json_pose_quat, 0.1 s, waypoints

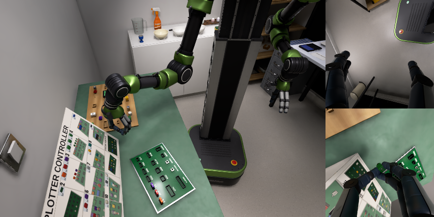R 464 -543 949, 12 24 -96, -6 97 24, 0, tips 0 -7 144, 12 12 148, -12 -1 142. L 163 221 893, 37 0 -93, -93 0 -37, 126, tips 0 75 145, 12 -74 147, -12 -74 147. Base. Camera 970 -267 1594, -71 -12 -69, -13 99 -4
{"right": {"position": [0.464, -0.543, 0.949], "rotation": [0.064, -0.020, 0.990, 0.122], "gripper": 0.000, "thumb": [0.000, -0.007, 0.144], "index": [0.012, 0.012, 0.148], "middle": [-0.012, -0.001, 0.142]}, "left": {"position": [0.163, 0.221, 0.893], "rotation": [0.132, -0.694, 0.695, -0.132], "gripper": 0.126, "thumb": [0.000, 0.075, 0.145], "index": [0.012, -0.074, 0.147], "middle": [-0.012, -0.074, 0.147]}, "base": [0.000, 0.000, 0.000]}

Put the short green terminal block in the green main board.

{"right": {"position": [0.509, -0.506, 0.944], "rotation": [0.069, -0.008, 0.990, 0.121], "thumb": [0.000, 0.012, 0.134], "index": [0.012, -0.014, 0.134], "middle": [-0.012, -0.009, 0.138]}, "left": {"position": [0.164, 0.221, 0.893]}, "base": [0.000, 0.000, 0.001]}
